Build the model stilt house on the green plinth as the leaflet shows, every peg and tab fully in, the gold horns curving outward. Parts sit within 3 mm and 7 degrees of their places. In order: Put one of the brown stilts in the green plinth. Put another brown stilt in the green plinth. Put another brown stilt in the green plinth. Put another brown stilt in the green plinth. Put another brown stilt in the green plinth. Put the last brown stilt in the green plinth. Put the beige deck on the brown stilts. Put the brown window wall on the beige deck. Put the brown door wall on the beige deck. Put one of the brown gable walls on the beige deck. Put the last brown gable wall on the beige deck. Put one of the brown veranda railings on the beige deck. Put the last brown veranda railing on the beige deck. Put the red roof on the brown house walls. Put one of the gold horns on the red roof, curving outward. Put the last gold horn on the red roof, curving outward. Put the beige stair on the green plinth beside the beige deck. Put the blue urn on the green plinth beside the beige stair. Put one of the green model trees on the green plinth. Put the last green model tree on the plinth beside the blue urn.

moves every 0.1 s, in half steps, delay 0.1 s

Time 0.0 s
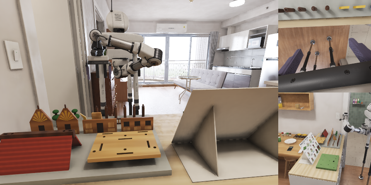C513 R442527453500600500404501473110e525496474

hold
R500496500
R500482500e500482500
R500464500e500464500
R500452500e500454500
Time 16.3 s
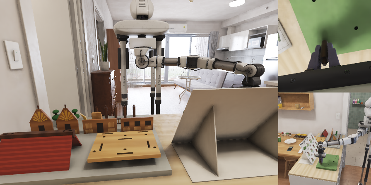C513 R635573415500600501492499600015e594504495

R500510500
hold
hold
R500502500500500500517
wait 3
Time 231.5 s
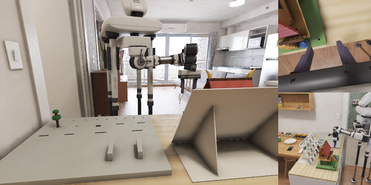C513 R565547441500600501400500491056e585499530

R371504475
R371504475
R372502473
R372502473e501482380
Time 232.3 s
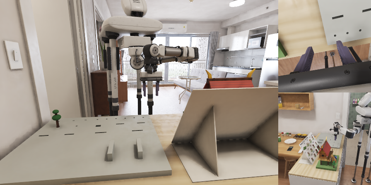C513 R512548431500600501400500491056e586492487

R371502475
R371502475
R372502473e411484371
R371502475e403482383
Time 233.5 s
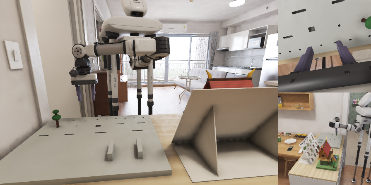C513 R431549416501600501400501491056e524486420

R374502474e376510481
R380508474e379510490
R390518477e394518497
R426534482499500502500e427524499
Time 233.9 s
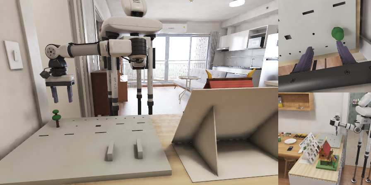C513 R405550411501600501400501491056e498487416

R463544490
R490534493
hold
R501502498
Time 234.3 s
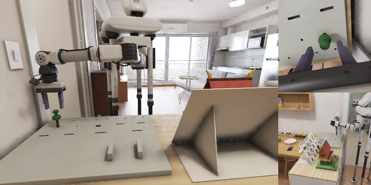C513 R397557410500600501400500491056e487492416

hold
R500504500
R499520502
R500540506
R501554504
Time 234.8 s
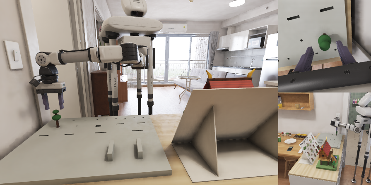C513 R397560410500600501400500491056e487495415

R499558502e496522499
R500550500e498518499
R500532500
R500516500
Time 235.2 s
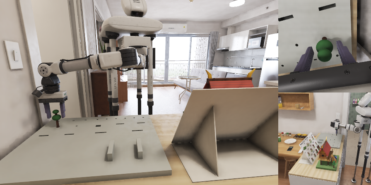C513 R397570411500600501400500491056e487498415

hold
hold
R500498500500500500478
hold
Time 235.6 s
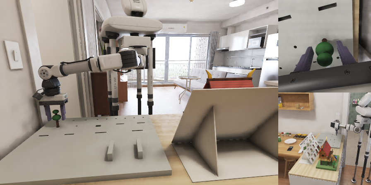C513 R397572411500600501400500491056e487499415

hold
hold
hold
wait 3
R500484500
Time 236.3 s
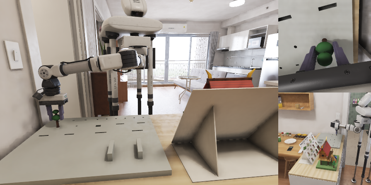C513 R397572411500600501400500491039e487499415

R503468499
R520460502
R544466508
R578478512e578478498
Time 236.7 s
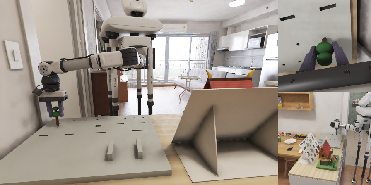C513 R399567411500600500400500491039e489497415

R608492516e604480502
R623498516e621486510
R627498518501500498500e622488518
R626498520e619486528
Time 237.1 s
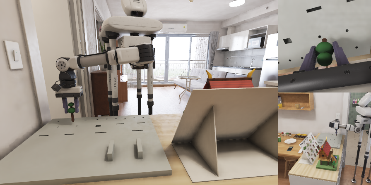C513 R419564414499600500400499491039e509493416

R626500520e622488537
R628500520e623492548
R629498518e624494559
R626498520e618492570
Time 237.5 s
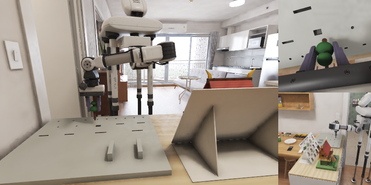C513 R446563418500600500400500491039e535491423

R626498520e615490581
R627500522e610490594
R627498522e603492605
R626498526e593496614
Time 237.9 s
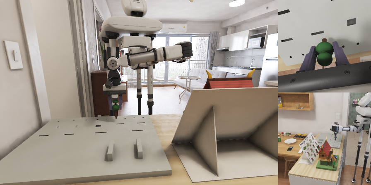C513 R472563422499600500400499491039e560489440

R626498528e587492627
R625500530e576494636
R623498529e562496640
R622498531e548496644
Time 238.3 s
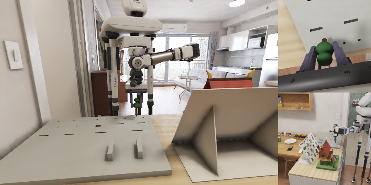C513 R502562428499600501400499491039e582488475

R623498535e534496648
R622498537e520496645
R621498535e508498637
R621498535e497498627
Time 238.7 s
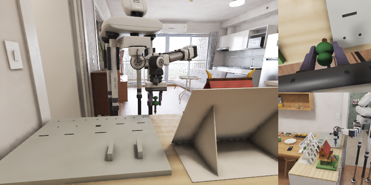C513 R525562435499600501400499491039e587488499

R622498537e487500618
R622496537e481500603
R621496537e479502590
R619498534e479502571
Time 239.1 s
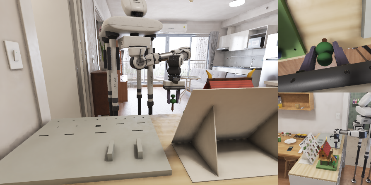C513 R551561442499600501400499491039e585488524

R611502534e481504559
R582514524
R552524515
R523520505
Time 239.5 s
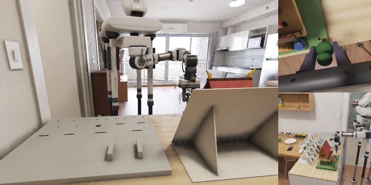C513 R574563449499600501400499491039e581490538

hold
hold
hold
R500500500
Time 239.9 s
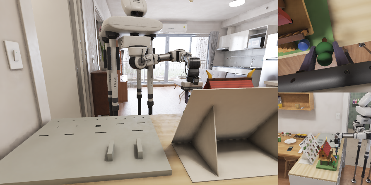C513 R576565449500600501400500491039e581491538

hold
R499504502
R501510503
R501512503
R500510500
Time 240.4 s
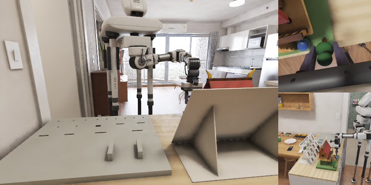C513 R576566450499600501400500491039e581492538

R500508500
R500510500
R500512500
R500512500
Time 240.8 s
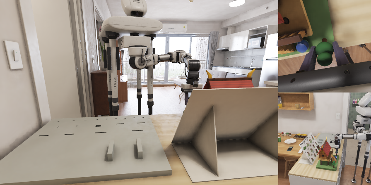C513 R576569450500600501400500491039e582493538

R500512500
R500510500
R500508500
hold
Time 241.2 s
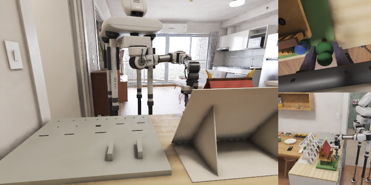C513 R576571450499600501400500491039e582494538

R500502500
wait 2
R500502500502502501517
hold
R500502500500500500500
hold
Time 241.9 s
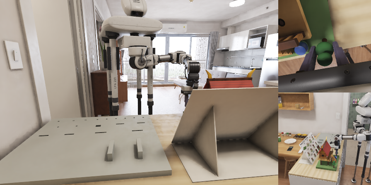C513 R576571450499600501400499492039e582494538

hold
R500500500
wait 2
R500478500
R500456500e495472503
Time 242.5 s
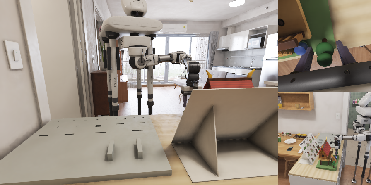C513 R576571450499600501400499492056e582494538

R500438500e493462502
R498428499e492464504
R494424498e492464506
R487428496e492462498
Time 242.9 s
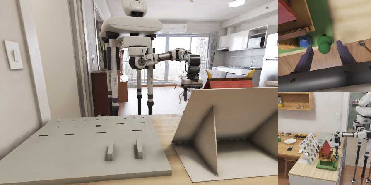C513 R576557450500600501400500492056e580486539

R466438487e497466489
R445448476e503468472
R421468466e509472452
R405484461e513476439
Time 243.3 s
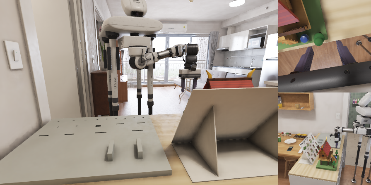C513 R567544446500600501400500492056e581479533

R398490459e514478429
R398492459e512476422
R400492459e509478415
R405492461e512498411
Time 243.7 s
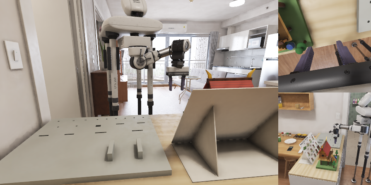C513 R546542438500600501400500492056e583474517

R422494469e513520420
R442496477e509518440
R468498488
hold
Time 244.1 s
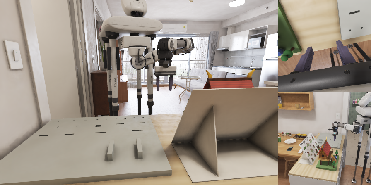C513 R532541432500600501400500492056e585476505

hold
hold
hold
hold
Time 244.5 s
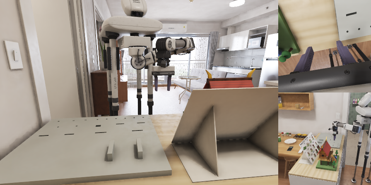C513 R531541432500600501400500492056e585476504

hold
hold
hold
hold
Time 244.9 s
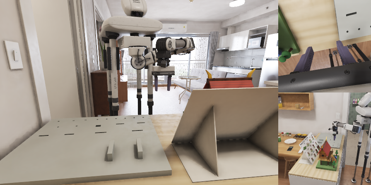C513 R531541432500600501400500492056e585476504

hold
hold
